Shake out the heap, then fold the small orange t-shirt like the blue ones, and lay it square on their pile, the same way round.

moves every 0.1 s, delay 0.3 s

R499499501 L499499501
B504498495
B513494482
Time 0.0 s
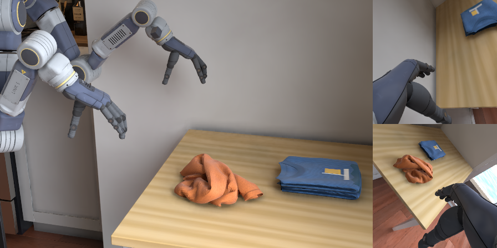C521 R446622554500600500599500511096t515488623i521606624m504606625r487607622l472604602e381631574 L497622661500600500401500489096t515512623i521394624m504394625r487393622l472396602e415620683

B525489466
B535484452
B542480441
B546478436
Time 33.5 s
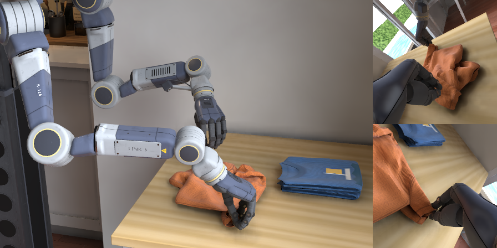C521 R528671536500600500599500517000t513545625i524552626m503545624r488547622l472549610e425619529 L512657612504598483478517596000t514458624i522449626m504450625r488450622l473447609e437632665

Lm500501500
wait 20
Lt500498498
hold
hold
Lt500497499
hold
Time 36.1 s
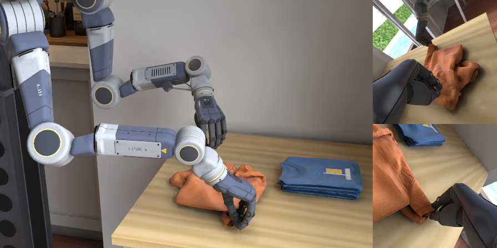C521 R528671536500600500599500517000t513545625i524552626m503545624r488547622l472549610e425619529 L512657612504598483478517596000t514457623i523448626m503450626r488450622l473447609e437632665

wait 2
L499499501500499500500
L499500501501494501500t500501500i500499501m500498500r500496501l499497501
L499502502503489501500t500513502i501488502m499486502r499489501l497487502
L499503503504487502500t500523501i500476501m499478500r500478501l499477501
L499504503504487502500t500526500i500477499m501477499r500476500l501478500
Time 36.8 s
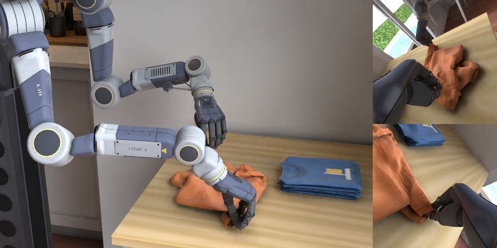C521 R528671536500600500599500517000t513545625i524552626m503545624r488547622l472549610e425619529 L512657612504599483476517596000t514457623i522449626m504450625r488449622l473447609e437632665

L499505504504487502500i499484498m501486499r501484499l502486499
L499505504504486502500t501508500i499492498m501492500r500492499l501493499
L500505503504486502500
L499506503504487502500i499500499
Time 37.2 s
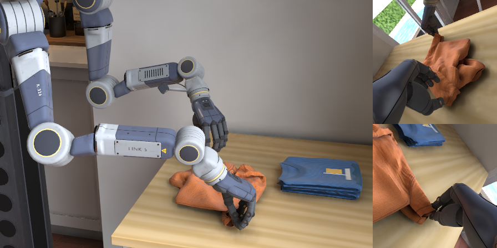C521 R528671536500600500599500517000t513545625i524552626m503545624r488547622l472549610e425619529 L512658613503599490458511590039t514480624i523426627m503427625r487425623l472423610e433632666

L499507503504487502500
L500507502504487501500
L500508500503491501500
L499509500501496500500
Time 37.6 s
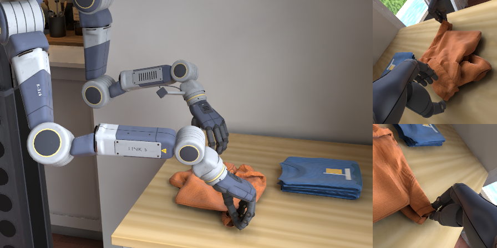C521 R528671536500600500599500517000t513545625i524552626m503545624r488547622l472549610e425619529 L512661615501600497439503580048t515485624i521422625m504422626r487421622l472419609e430632667

L499510501500498500500
L498512500500498500500
L499513500500498500500
L499513500500498500500
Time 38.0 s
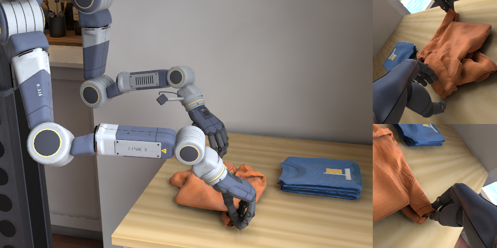C521 R528671536500600500599500517000t513545625i524552626m503545624r488547622l472549610e425619529 L512665615500600500431500572048t515485624i521422625m504422626r487421622l472419609e428632668

L499512500500498500500
L499510500500498500500
L499507500500498500500i500499500
L498505500500498500500
